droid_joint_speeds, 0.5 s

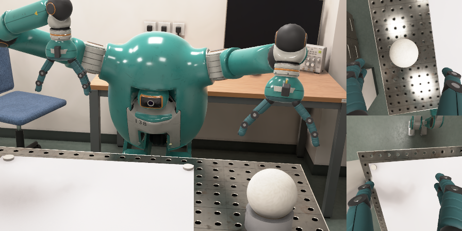R joints 132 85 -66 112 118 -108 -28, 429 -242 239, 1 0 -100, 0 100 0, 126, tips 0 -75 146, 12 74 147, -12 74 147. L joints 128 66 -73 50 -86 94 -88, 692 354 226, 26 -5 -96, -20 -98 0, 126, tips 0 87 138, 12 -86 139, -12 -86 140. Torso joints 350. Camera 1735 156 649, -94 -5 -34, -6 100 4

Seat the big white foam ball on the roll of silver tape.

done
